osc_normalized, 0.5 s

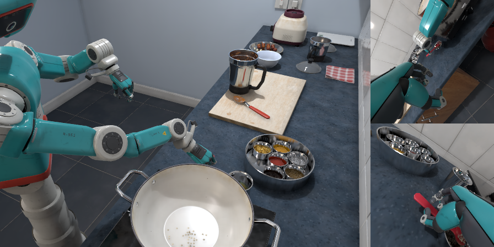R 504 -90 40, 33 19 -92, 56 -83 3, 5, tips 11 20 72, 12 39 73, 4 30 42, -7 29 37, -14 27 33. L 298 121 182, 0 -1 -100, -64 77 0, 16, tips 10 -13 72, 11 -48 73, 4 -29 49, -6 -27 43, -14 -26 39. Camera 237 -654 655, 26 76 -60, 95 -32 0

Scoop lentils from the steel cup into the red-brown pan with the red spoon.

[-0.107, 0.140, -0.036, -0.224, 0.209, 0.467, 1.00, 0.000, 0.000, 0.000, 0.000, 0.000, 0.000, 0.000, 0.000, 0.000, 0.000, 0.000, 0.000, 0.000, 0.000, 0.000, 0.000, 0.000, 0.000, 0.000, 0.000, 0.000, 0.50, 0.000, 0.000, 0.000, 0.000, 0.000, 0.000, 0.000, 0.000, 0.000, 0.000, 0.000, 0.000, 0.000, 0.000, 0.000]
